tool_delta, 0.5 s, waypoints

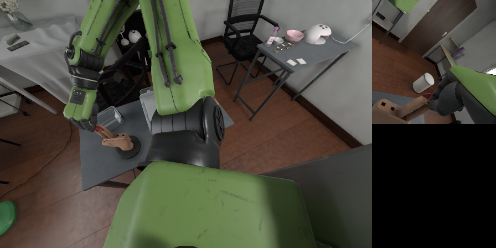R -328 384 206, -25 95 -18, -7 -20 -98, 0, tips 14 44 124, 16 55 126, 6 45 62, -10 43 56. Base. Head -82 60. Camera 1359, 0 87 49, 100 0 0

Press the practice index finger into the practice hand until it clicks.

R499503495500500500500t504520491i505476489m500500500r500500500 B500500500 E501500
